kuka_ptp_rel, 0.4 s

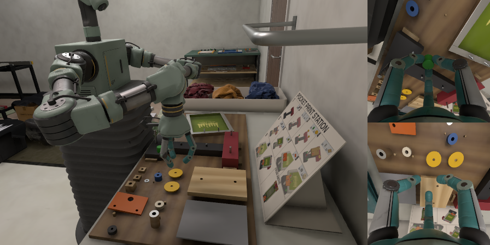R joints 69 61 -63 109 -141 125 115, 452 -356 142, 0 0 -100, 41 91 0, 38, tips 0 -27 147, 24 13 146, -23 13 147. L joints 74 15 -83 120 -147 126 126, 360 7 104, 0 1 -100, 38 92 1, 19, tips 0 17 146, 16 -9 146, -15 -9 146. Torso joints 330. Base. Camera 623 -947 521, -21 90 -39, 98 21 -6

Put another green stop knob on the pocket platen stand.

R: PTP_REL {A1 0.04, A2 -0.08, A3 -0.05, A4 0.01, A5 -0.06, A6 0.06, A7 0.05}
R: GRIP(38.4)
L: PTP_REL {A1 -0.37, A2 -2.55, A3 -2.01, A4 1.01, A5 -0.19, A6 -1.43, A7 6.71}
L: GRIP(4.3)
L: SET_middle({middle_x -0.9, middle_y 0.9, middle_z 0.7})
